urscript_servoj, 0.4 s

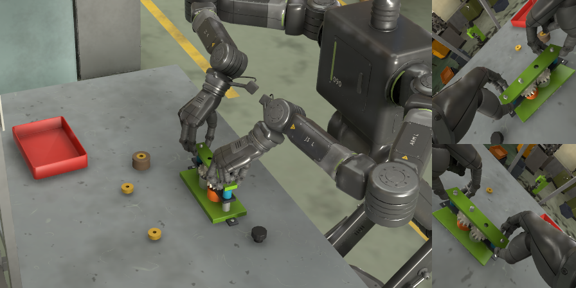R joints 91 43 -93 125 52 -70 73, 436 -82 96, -1 6 -100, 96 28 1, 27, tips 16 23 124, 24 68 126, 6 63 125, -10 43 56, -22 42 51. L joints 85 42 -86 124 50 -73 71, 436 70 96, 0 -8 -100, -96 29 -2, 27, tips 16 -23 124, 24 -68 126, 7 -63 125, -10 -43 56, -22 -42 51. Torso joints 285. Base. Camera 1080 1219 1106, -39 -73 -57, -90 43 6
servoj([1.5839, 0.7575, -1.6215, 2.1772, 0.9084, -1.2274, 1.2775]) # right
rq_move(182) # right
set_thumb([0.016, 0.023, 0.124]) # right
set_index([0.024, 0.068, 0.126]) # right
set_middle([0.006, 0.063, 0.125]) # right
set_ring([-0.010, 0.043, 0.056]) # right
set_little([-0.022, 0.042, 0.051]) # right
servoj([1.4772, 0.7310, -1.5059, 2.1722, 0.8726, -1.2823, 1.2440]) # left
rq_move(182) # left
set_thumb([0.016, -0.023, 0.124]) # left
set_index([0.024, -0.068, 0.126]) # left
set_middle([0.007, -0.063, 0.125]) # left
set_ring([-0.010, -0.043, 0.056]) # left
set_little([-0.022, -0.042, 0.051]) # left
set_torso([0.285])
set_base([0.000, 0.000, 0.0000])

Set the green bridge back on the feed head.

servoj([1.5714, 0.7587, -1.6269, 2.1777, 0.8938, -1.2184, 1.2755]) # right
rq_move(222) # right
set_thumb([0.017, 0.057, 0.112]) # right
set_index([0.022, 0.048, 0.120]) # right
set_middle([0.005, 0.050, 0.119]) # right
set_little([-0.021, 0.041, 0.051]) # right
servoj([1.4657, 0.7323, -1.5114, 2.1713, 0.8591, -1.2717, 1.2395]) # left
rq_move(221) # left
set_thumb([0.016, -0.057, 0.112]) # left
set_index([0.021, -0.048, 0.119]) # left
set_middle([0.006, -0.049, 0.119]) # left
set_ring([-0.011, -0.042, 0.056]) # left
